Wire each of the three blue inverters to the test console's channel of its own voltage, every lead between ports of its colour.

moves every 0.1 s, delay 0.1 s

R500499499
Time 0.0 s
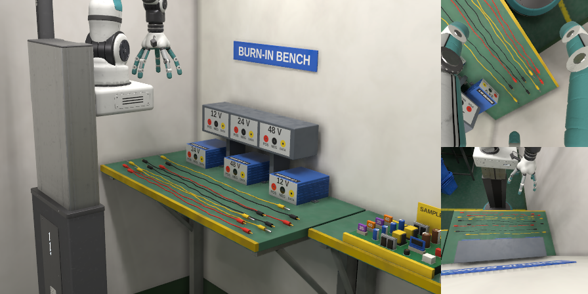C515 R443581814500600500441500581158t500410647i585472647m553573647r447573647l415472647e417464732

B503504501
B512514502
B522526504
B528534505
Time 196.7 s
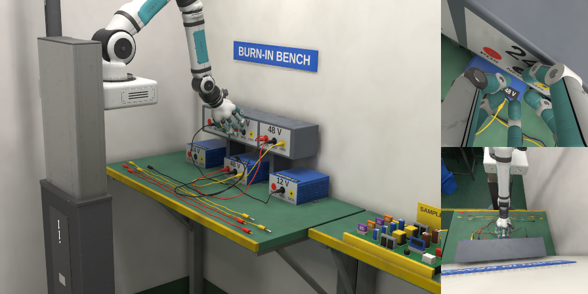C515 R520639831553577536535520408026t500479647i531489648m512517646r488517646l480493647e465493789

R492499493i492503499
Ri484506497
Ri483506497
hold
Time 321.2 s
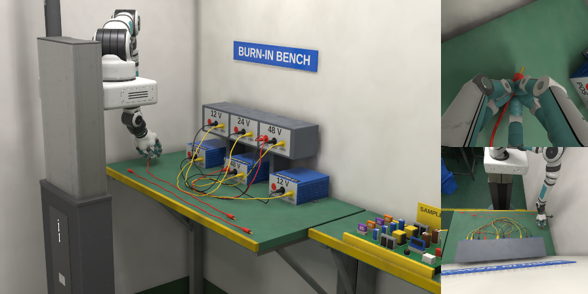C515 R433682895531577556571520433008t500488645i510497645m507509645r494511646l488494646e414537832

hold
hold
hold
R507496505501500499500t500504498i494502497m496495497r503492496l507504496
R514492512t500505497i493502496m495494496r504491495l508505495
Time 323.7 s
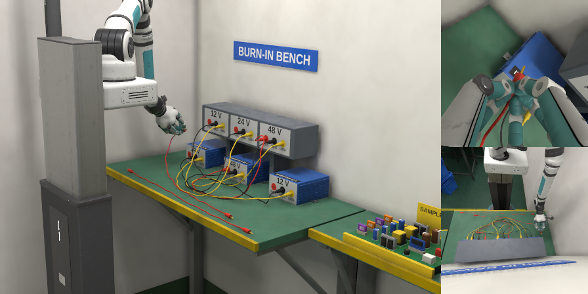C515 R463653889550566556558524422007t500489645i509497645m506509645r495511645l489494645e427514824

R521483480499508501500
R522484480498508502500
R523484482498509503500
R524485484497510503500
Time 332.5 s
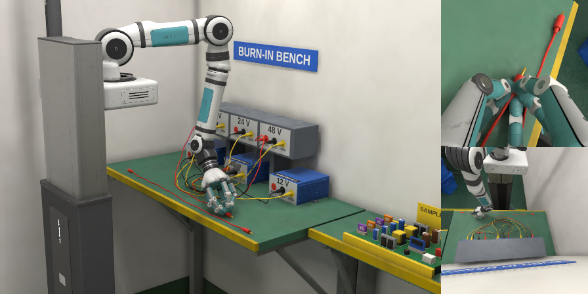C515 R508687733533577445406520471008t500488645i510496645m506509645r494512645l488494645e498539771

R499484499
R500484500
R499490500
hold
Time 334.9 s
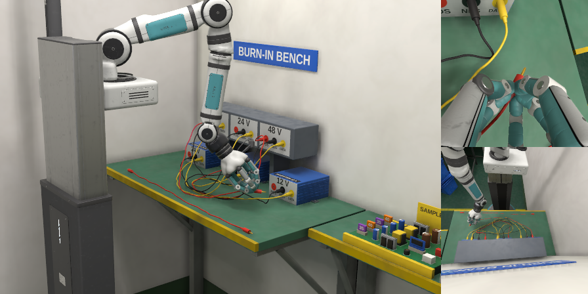C515 R533673750563577491463519409007t500489645i510497645m505508644r494512645l489495645e497523757

R510499517501484499500
R508500516501484500500i494502496m497495497r503492496l507504496
R508501516500484500500t500503499i496502498m499497498r502494497l505504497
R507502517500483500500t500504498i495502497m498496497r503492496l506504496
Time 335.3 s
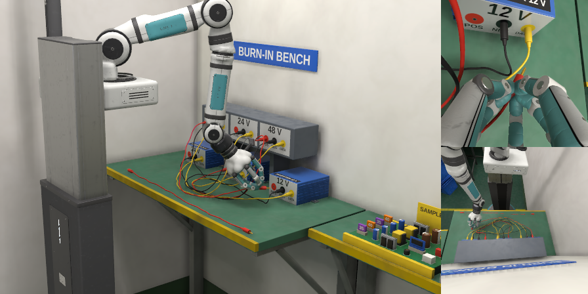C515 R537673758564576507487520403006t500489645i509496645m505507644r494511645l489495645e498523754

R506502518501483500500i493503496m497495497r504492495l508504496
R506504517501484500500t500498501i502500501m502503502r498501501l497500501
R506506517501484500500r498500500l498501501
R506508518500484499500t500502499i497501498m499499499r502495498l503502498
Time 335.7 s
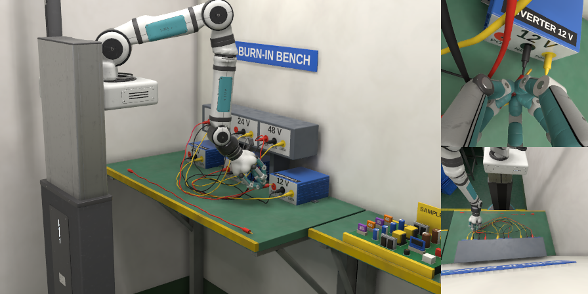C515 R541675767561576523511520403009t500488646i511496646m506509645r492512646l488495646e499525752

R506510517500484499500t500506497i491503495m495493496r506491495l509503495
R504510515501487500500t500507497m495492495r506491495l510504495
R503509511501491500500l508504495
R501506506500495500500t500505497i492503496
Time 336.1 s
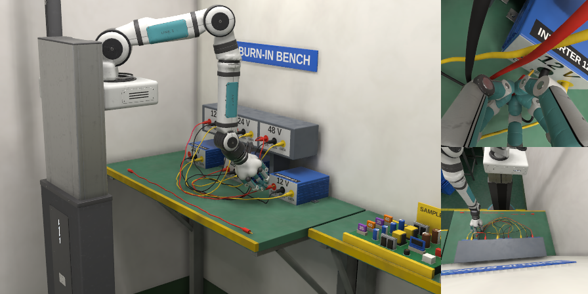C515 R543679774555576535532520407007t500489645i510497645m505508645r493511646l490495645e500530751

R500501502500498500500t500505497r505491494l508504495
hold
hold
hold
hold
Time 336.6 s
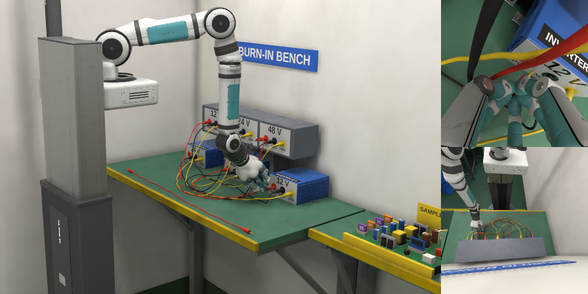C515 R543680776554576537535520408006t500489645i509497645m505508645r493511646l490495645e500532751

hold
R499499500
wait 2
R499493497500497500500
R501487493500494500500
R504487489500492500500
R506491488500491500500
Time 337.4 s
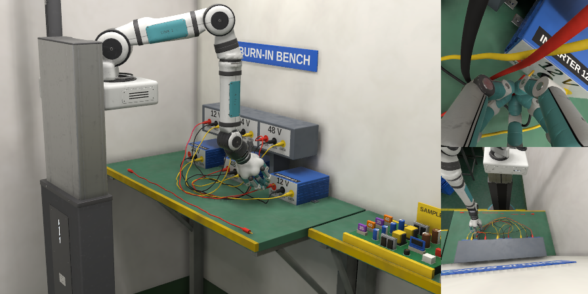C515 R544677774551576540540520411006t500489645i509497645m505508645r493511646l490495645e500529749

R506495489500492500500
R505497492500494500500
R502498496500496500500
R500499498
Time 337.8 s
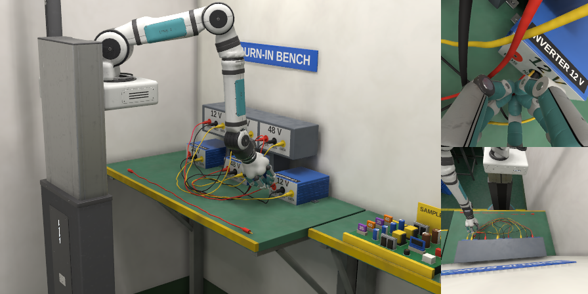C515 R546675770547576545550520415006t500489645i509497645m505508645r493511646l490495645e500527742

hold
hold
R498500503498498502500
R496501506496496504500
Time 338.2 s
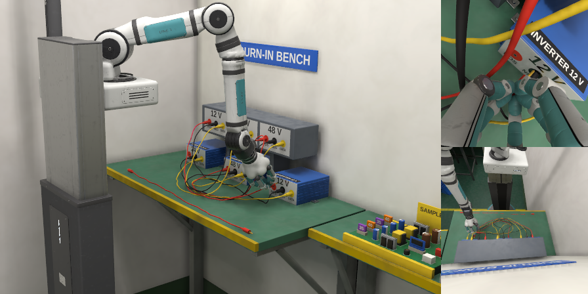C515 R546676770546576546550520416006t500489645i509497645m505508645r493511646l490495645e500528742

R495503509494495505500
R494506510494494506500
R495508510495494505500
R495509509496496503500
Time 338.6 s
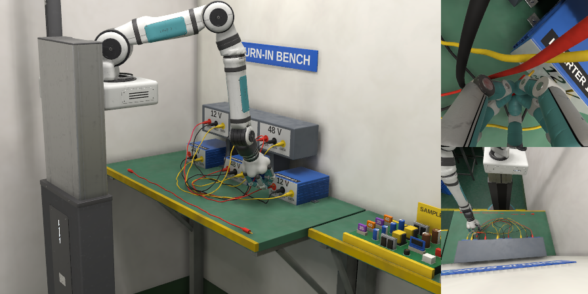C515 R544678774536583542556517419006t500489645i509497645m505508645r493511646l490495645e499526746

R496505506
R498501501
hold
hold
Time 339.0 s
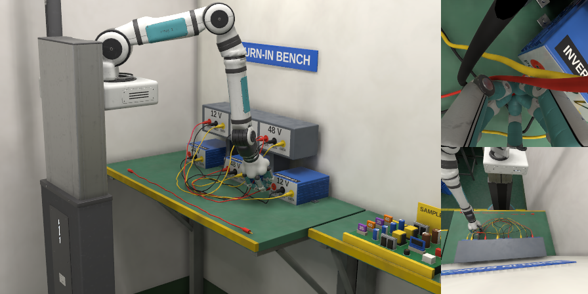C515 R543680776533585541557516420006t500489645i509497645m505508645r493511646l490495645e500528749

R501499501499500500500
R502499503499499501500
R503499503
R504499503
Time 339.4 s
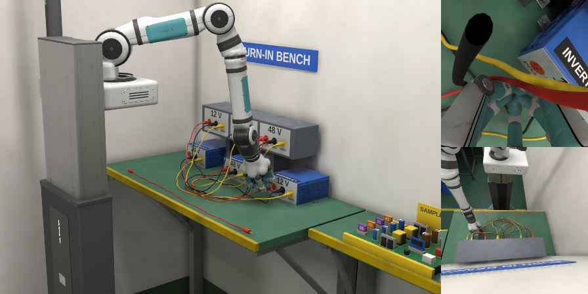C515 R544680776532586540558516420006t500489645i509497645m505508645r493511646l490495645e500528749

R504499503502502498500
R503499503503505497500
R502500502504506496500
R503499502505507495500
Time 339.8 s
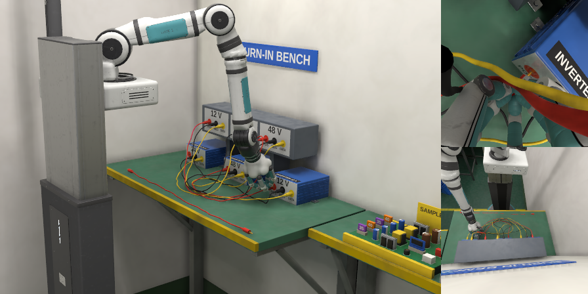C515 R546680778536584541555517418006t500489645i509497645m505508645r493511646l490495645e500529750

R504499502505508495500
R504498503504508495500
R504497503503505497500
R505496504
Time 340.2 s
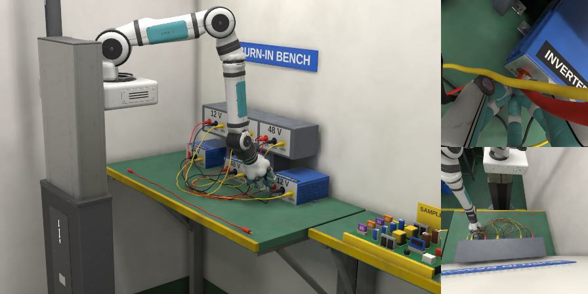C515 R547680779546578542546519414007t500489645i509497645m505508645r493511646l489495646e500531751

R507496505
R507496505
R507496505
R509495505r507491494
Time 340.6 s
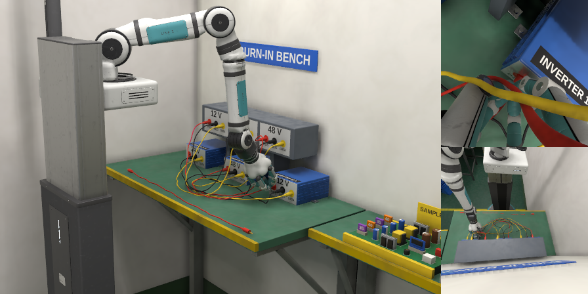C515 R549680780546578542546520413007t500489645i509497645m504508644r491511646l488495646e500531752

hold
R508496505
hold
hold
R505498503
